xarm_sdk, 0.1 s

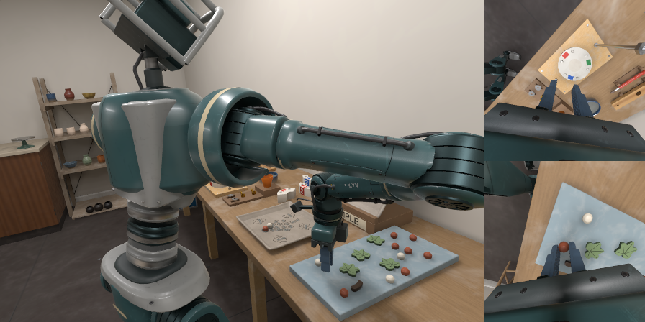R 249 -293 73, 0 1 -100, 98 21 0, 19. L 590 460 223, 1 -1 -100, 99 17 1, 30. Base. Camera -326 -569 528, 70 66 -27, 66 -75 -8
right.set_servo_cartesian([249.2, -292.6, 73.2, 179.7, -0.4, 102.0])
right.set_gripper_position(146)
left.set_servo_cartesian([590.0, 459.6, 222.8, 179.6, 0.4, 99.9])
left.set_gripper_position(231)
base.move(0.0, 0.0, 0.0)

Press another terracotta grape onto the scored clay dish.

right.set_servo_cartesian([275.8, -245.9, 85.2, 179.8, -0.3, 102.1])
right.set_gripper_position(124)
left.set_servo_cartesian([590.6, 459.9, 222.1, 179.7, 0.4, 99.9])
base.move(0.1, 0.1, 0.0)
